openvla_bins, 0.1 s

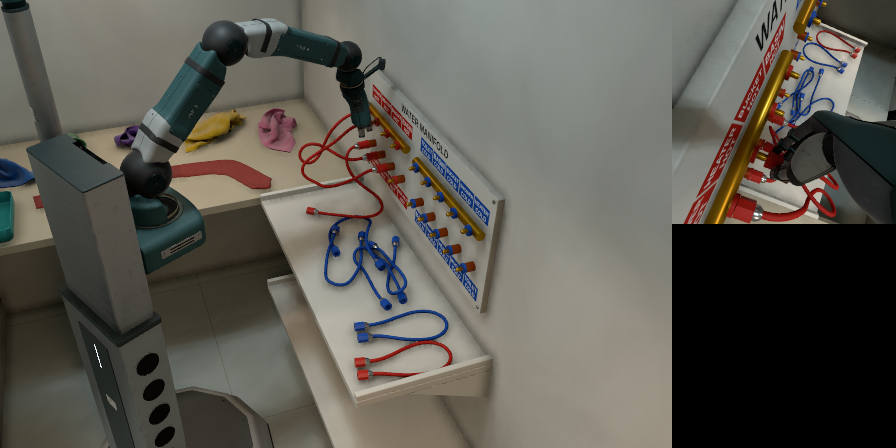R 82 -282 1951, 13 16 98, 11 98 -17, 15, tips 11 33 126, 24 62 128, 3 63 128. Base. Camera 2046, 0 -81 -59

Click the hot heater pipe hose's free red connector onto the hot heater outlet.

131 127 129 127 128 129 0 128 128 128 128 128 128 128 128 128 128 128 128
